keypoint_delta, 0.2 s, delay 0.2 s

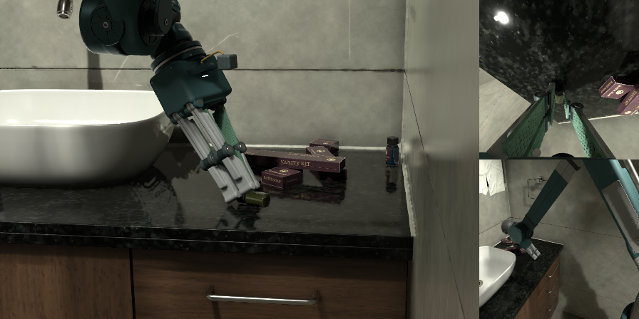R -4 363 1217, 45 84 -31, 57 0 82, 19. Camera 400, 0 26 97, 100 2 0

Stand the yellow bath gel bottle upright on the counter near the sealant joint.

R515486494485512515480512504
